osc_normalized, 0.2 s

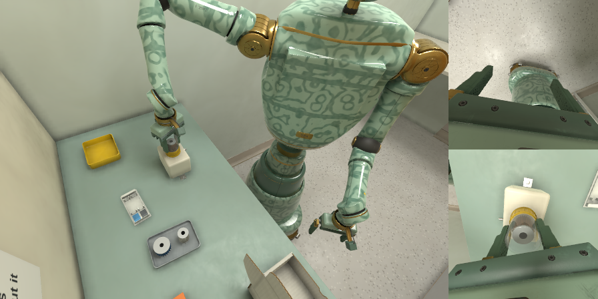R 284 -473 945, -1 0 -100, 93 -38 -1, 49. L 372 175 717, 0 0 -100, 0 -100 0, 110. Base. Camera 784 -182 1554, -65 -12 -75, -23 97 5

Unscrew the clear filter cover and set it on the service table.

[-0.001, -0.002, 0.000, 0.002, -0.001, 0.186, 0.28, 0.000, 0.000, 0.000, 0.000, 0.000, 0.000, -1.00, 0.000, 0.000, 0.000]
